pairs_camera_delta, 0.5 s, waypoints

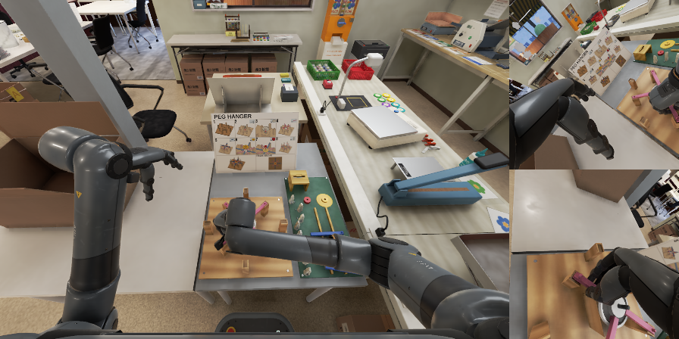R -90 233 676, 16 76 63, -71 -35 60, 8, tips 17 35 124, 25 59 125, 6 59 125, -14 42 56. L -254 28 532, -1 67 74, -33 70 -63, 96, tips 17 13 122, 29 -106 123, 6 -107 125, -18 -107 121. Base. Head 0 49. Camera 760, 0 -66 -75

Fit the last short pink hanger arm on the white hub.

R: position x=+3 y=+5 z=+1 rotation rx=+8.6 ry=-7.3 rz=+5.5 grip=+5 thumb thumb_x=+0 thumb_y=-3 thumb_z=+0 index index_x=+0 index_y=+3 index_z=+0 middle middle_x=+0 middle_y=+3 middle_z=+0 ring ring_x=+0 ring_y=+0 ring_z=+0 | L: position x=+1 y=+0 z=-1 rotation rx=+0.0 ry=+0.0 rz=+0.0 | base forward=+0 left=+0 turn_left=+0.0
